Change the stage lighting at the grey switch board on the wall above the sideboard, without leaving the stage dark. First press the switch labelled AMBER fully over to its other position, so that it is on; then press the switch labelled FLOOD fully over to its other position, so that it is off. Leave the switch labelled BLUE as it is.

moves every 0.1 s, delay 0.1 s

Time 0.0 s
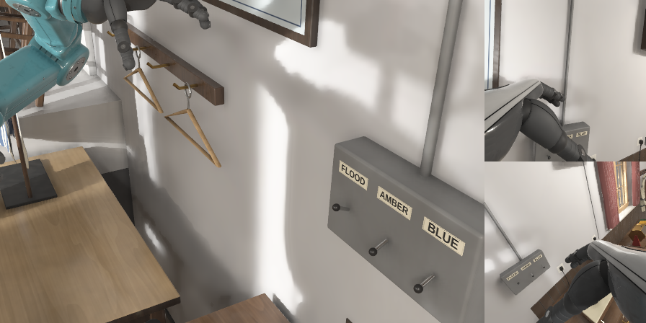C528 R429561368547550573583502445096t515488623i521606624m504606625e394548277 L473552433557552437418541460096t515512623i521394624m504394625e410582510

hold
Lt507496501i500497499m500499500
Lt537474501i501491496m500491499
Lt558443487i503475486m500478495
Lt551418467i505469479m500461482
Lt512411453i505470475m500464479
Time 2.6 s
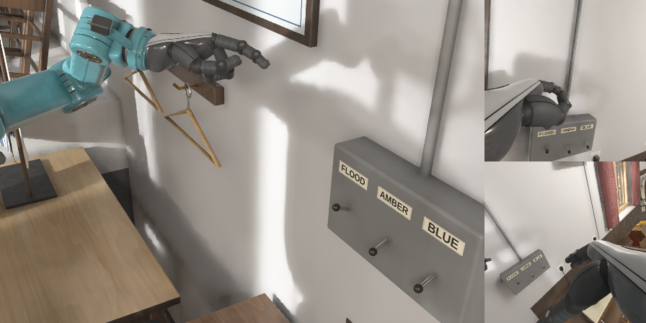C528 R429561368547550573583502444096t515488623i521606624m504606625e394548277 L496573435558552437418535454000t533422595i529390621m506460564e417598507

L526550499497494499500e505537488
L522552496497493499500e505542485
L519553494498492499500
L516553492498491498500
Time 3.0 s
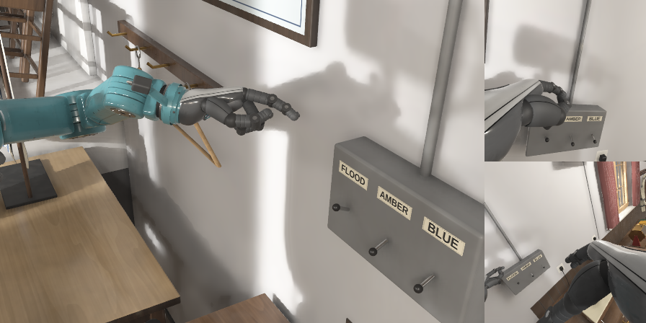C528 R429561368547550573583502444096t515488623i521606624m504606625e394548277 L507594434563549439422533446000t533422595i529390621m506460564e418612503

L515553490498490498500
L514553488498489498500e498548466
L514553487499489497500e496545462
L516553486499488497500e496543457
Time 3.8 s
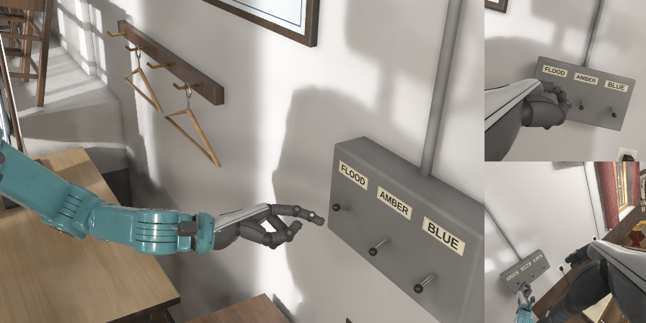C528 R429561368547550573583502444096t515488623i521606624m504606625e394548277 L522638424582541460445534424000t533422595i529390621m506460564e418649472

L521520489500492498500
L514511495500495499500
L505504499500498499500
hold
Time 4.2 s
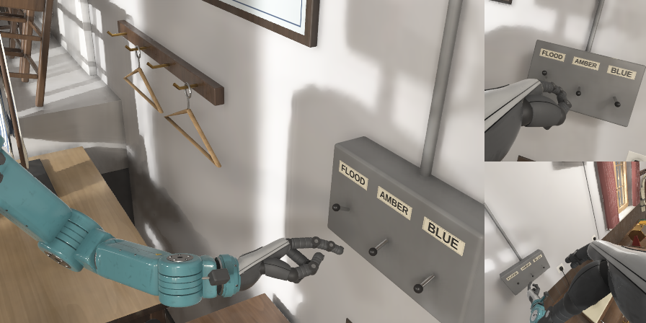C528 R430561368547550573583502444096t515488623i521606624m504606625e394548277 L531647420587539470456535418000t533422595i529390621m506460564e421653457

hold
hold
L514505497
L527510494
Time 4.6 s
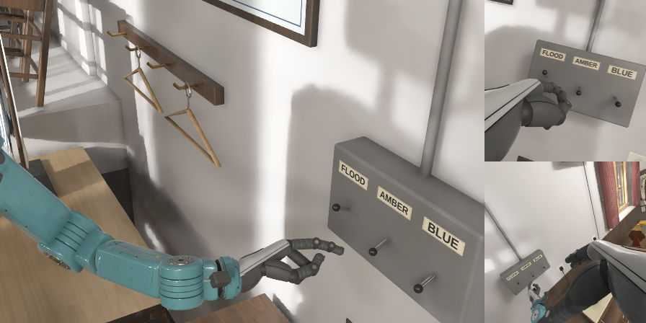C528 R429561368547550573583502445096t515488623i521606624m504606625e394548277 L531647420587538470456536418000t533422595i529390621m506460564e421653457

L531512493
L527510494
L517502496
L507493498e509494499
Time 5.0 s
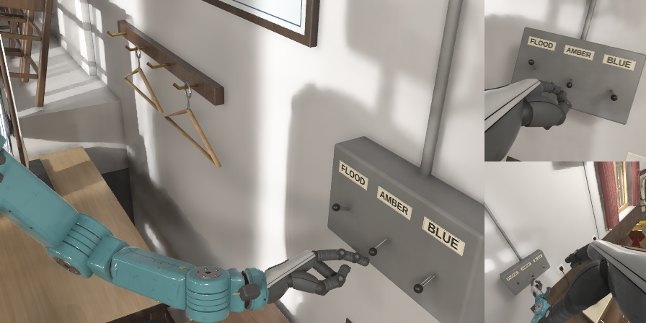C528 R430561368547550573583502444096t515488623i521606624m504606625e394548277 L542652417587538470456536417000t533422595i529390621m506460564e428650449

L502488500
L501485501
L501485500i500501501
L501486500i501498500
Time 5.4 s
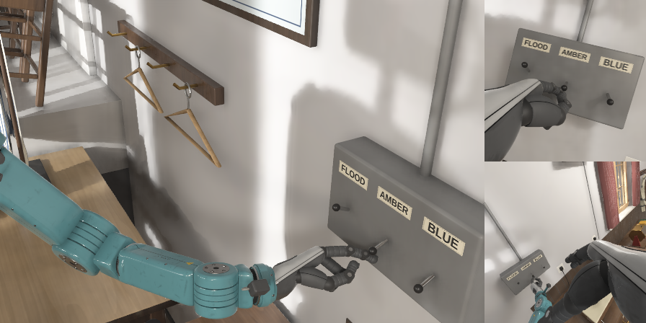C528 R429561368547550573583502445096t515488623i521606624m504606625e394548277 L544648417587538470456536417000t533422595i528392621m506460564e431648449

L500492500i501499500
hold
hold
hold
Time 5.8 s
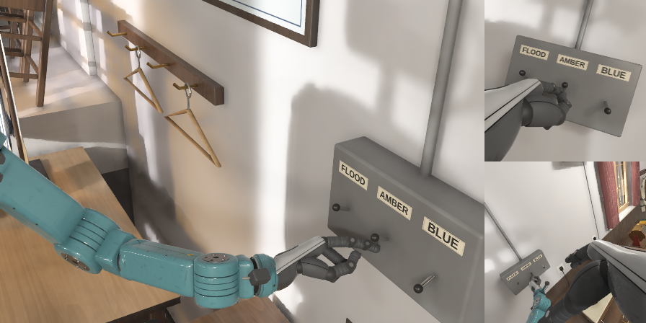C528 R429561368547550573583502445096t515488623i521606624m504606625e394548277 L544644417587538470456536417000t533422595i529390621m506460564e432648450

L491500499501499500500
L481498499501498500500
L472494505501496500500
L469489515500496499500
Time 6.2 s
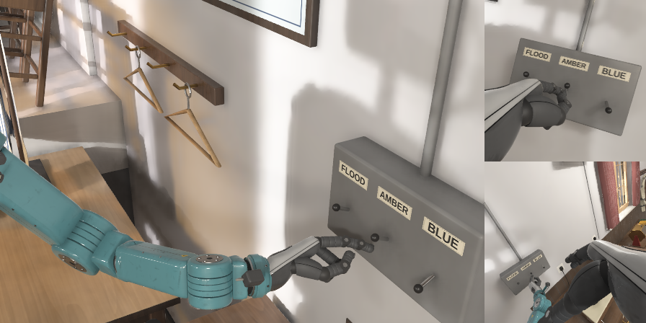C528 R430561368547550573583502445096t515488623i521606624m504606625e394548277 L541644417588539472457536417000t533422595i529390621m506460564e429649450

L473486525500496499500e484505522
L482484532501495499500e489500525
L495484535501495499500e496495522
L506486535500496499500e501493518
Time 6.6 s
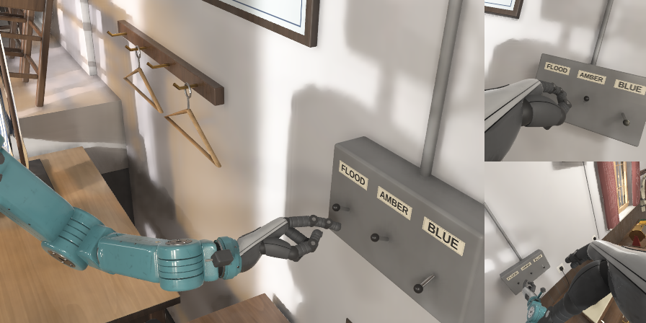C528 R429561368547550573583502445096t515488623i521606624m504606625e394548277 L530638426590538478463537415000t533422595i529390621m506460564e423652458

L513491526500497499500
L516496516
L512503507
L506509502500499500500
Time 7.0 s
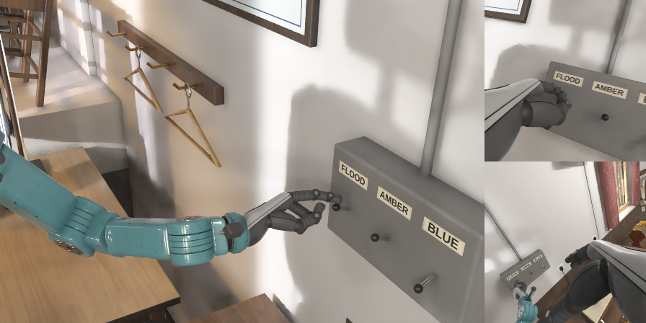C528 R429561368547550573583502445096t515488623i521606624m504606625e394548277 L534634437591537481467538414000t533422595i529390621m506460564e424649463

L502514500
L500515500
L500516500i499500500
L500514500
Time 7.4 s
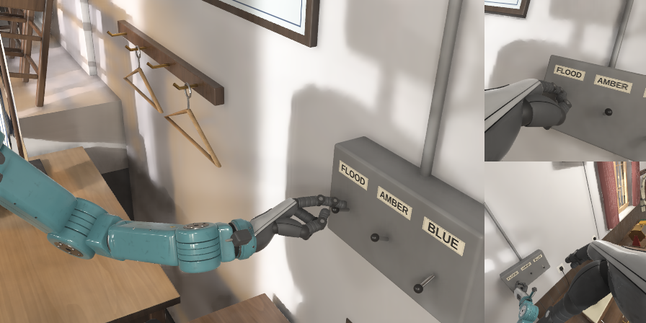C528 R429561368547550573583502445096t515488623i521606624m504606625e394548277 L536639438591537482468538413000t533422595i530390621m506460564e424650462

L500508500
hold
L500500499
hold
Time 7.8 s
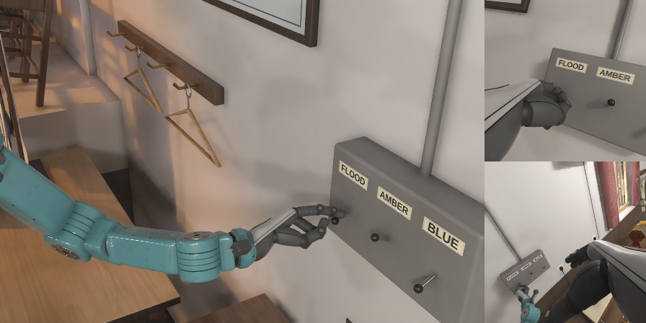C528 R430561368547550573583502445096t515488623i521606624m504606625e394548277 L536642438591537482468538413000t533422595i529390621m506460564e423650461

hold
L490498498e495501506
L477496496
L463494493
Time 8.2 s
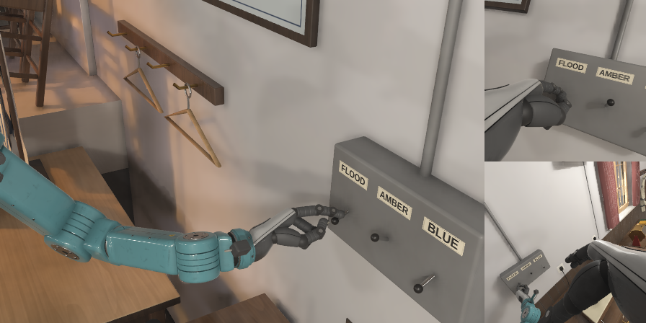C528 R430561368547550573583502445096t515488623i521606624m504606625e394548277 L534642437591537482468538413000t533422595i529390621m506460564e422651462

L455492490
L452492488e473509508
L454493489e475507507
L463494492e479505504
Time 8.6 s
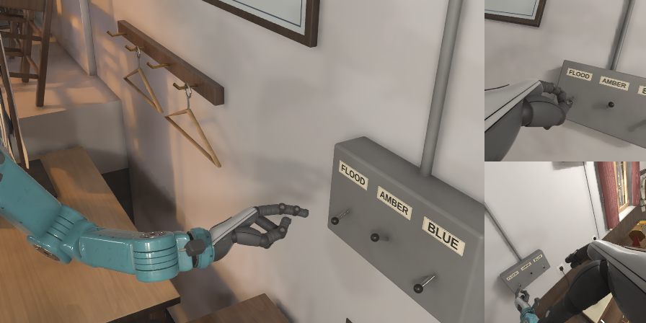C528 R429561368547550573583502445096t515488623i521606624m504606625e394548277 L517639434591537482468538413000t533422595i529390621m506460564e412654465

L473496494e485504502
L485497496
hold
hold
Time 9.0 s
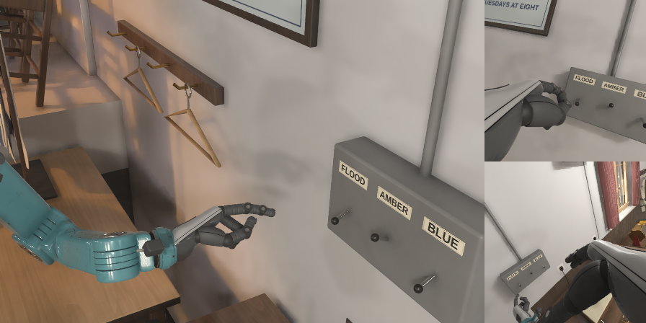C528 R429561368547550573583502445096t515488623i521606624m504606625e394548277 L505637431591537482468538413000t533422595i529390621m506460564e406656467

hold
hold
hold
hold
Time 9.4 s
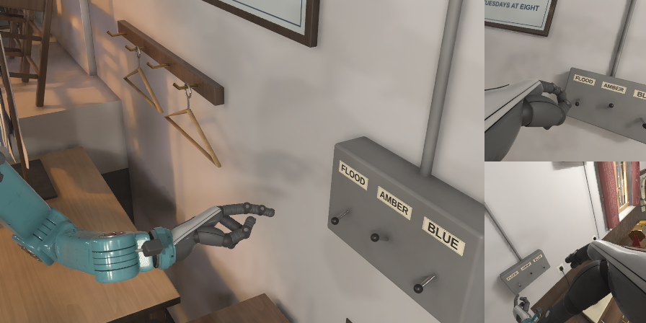C528 R429561368547550573583502445096t515488623i521606624m504606625e394548277 L505637431591537482468538413000t533422595i529390621m506460564e406656467

hold
hold
hold
hold
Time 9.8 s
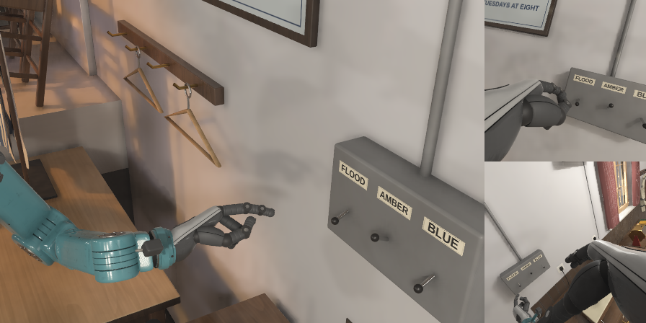C528 R429561368547550573583502445096t515488623i521606624m504606625e394548277 L505637431591537482468538413000t533422595i529390621m506460564e406656467

hold
hold
hold
hold
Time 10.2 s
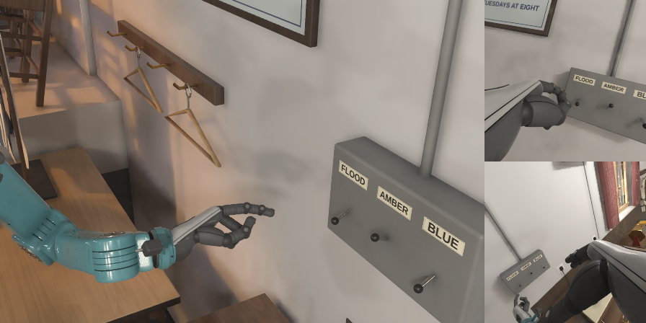C528 R429561368547550573583502445096t515488623i521606624m504606625e394548277 L505637431591537482468538413000t533422595i529390621m506460564e406656467

hold
hold
hold
hold
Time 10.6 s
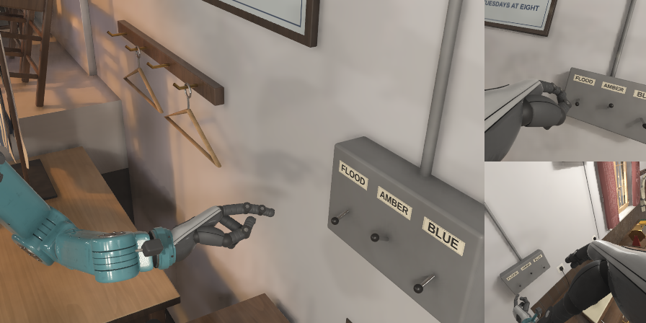C528 R429561368547550573583502445096t515488623i521606624m504606625e394548277 L505637431591537482468538413000t533422595i529390621m506460564e406656467

done
